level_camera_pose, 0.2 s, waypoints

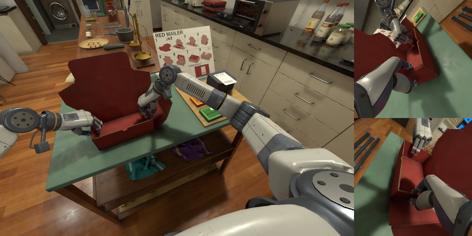R -128 469 462, -1 100 -7, -100 -1 -10, 0, tips 12 40 123, 17 50 125, 7 45 63, -10 43 56, -22 41 51. L -337 461 364, 1 97 24, -80 15 -58, 3, tips 15 -39 123, 25 -56 124, 10 -59 125, -10 -42 54, -22 -42 51. Base. Camera 1289, 0 72 70, 100 0 0
R468617366499600493400499490000t500500500i500500500m500500500r500500500l500500500 L416615341501597524420515442003t500500500i500500500m500500500r500500500l500500500 B500500500

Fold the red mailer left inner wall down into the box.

R468620366501600491401500490000t508526488i505475486l500500501 L416621341500598519419511442000t505467482i496514494m495517492r500500503l501501501
